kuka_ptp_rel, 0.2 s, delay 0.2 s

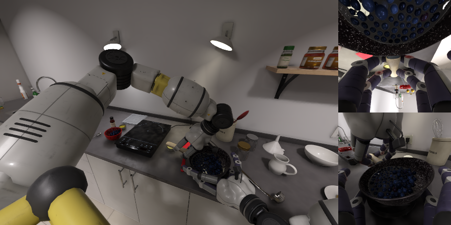R joints 107 14 -133 121 -23 -52 -137, 667 156 60, 60 77 -22, 79 -61 0, 202, tips 29 -149 217, 29 148 218, -29 82 243, -29 -88 242. L joints 119 22 -125 100 -79 95 -114, 669 327 74, 0 55 -84, -100 1 0, 17, tips 29 21 232, 29 -22 232, -29 -22 233, -29 18 233. Torso joints 604. Camera 144 53 602, 74 52 -43, 57 -82 0

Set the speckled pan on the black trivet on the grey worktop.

L: GRIP(1.8)
L: SET_middle({middle_x 0.0, middle_y 1.0, middle_z 0.0})
